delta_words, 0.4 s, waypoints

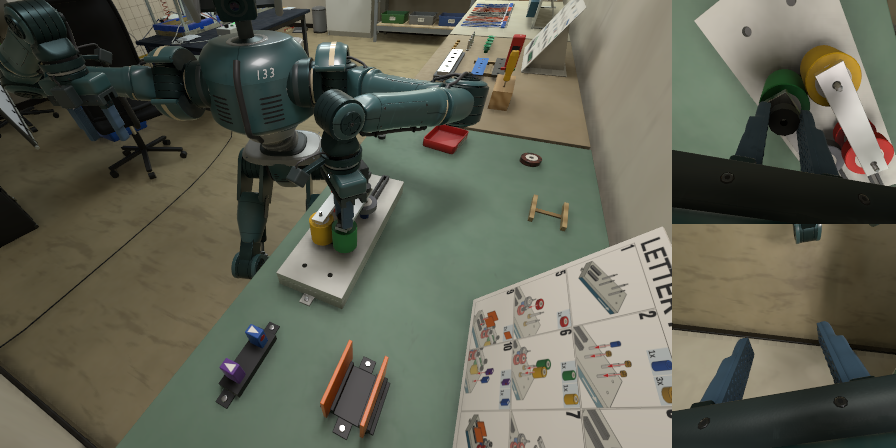R -516 300 610, 1 100 0, 100 -1 -9, 62. L -3 409 438, 0 100 0, -34 0 94, 26. Base. Camera 542, -3 70 71, 100 5 0

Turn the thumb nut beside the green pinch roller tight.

R right 0 L down 1 cw 56 close 6 B500500500
